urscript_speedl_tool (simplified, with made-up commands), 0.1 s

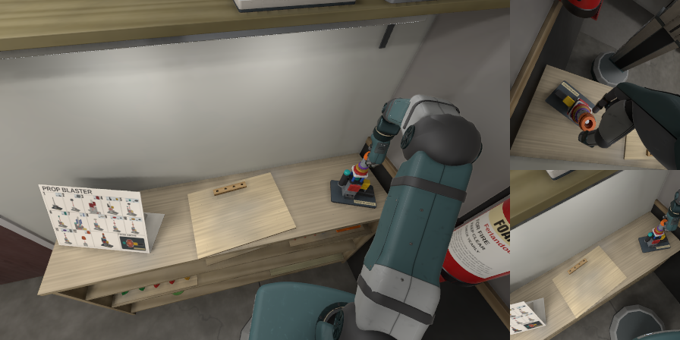R 449 642 584, 13 80 59, -17 60 -78, 28, tips 16 17 125, 15 76 126, 6 43 71. Base. Head 11 51. Camera 927, 0 78 63, 100 0 0

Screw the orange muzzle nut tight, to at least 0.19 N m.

speedl(in_tool([0.008, 0.005, 0.001, 0.00, -0.20, -0.27]), a=5)
rq_move(186)
set_thumb([0.000, 0.000, 0.000])
set_index([0.000, 0.000, 0.000])
set_middle([0.000, 0.000, 0.000])
set_base([0.000, 0.000, 0.00])
set_head([0.00, 0.00])
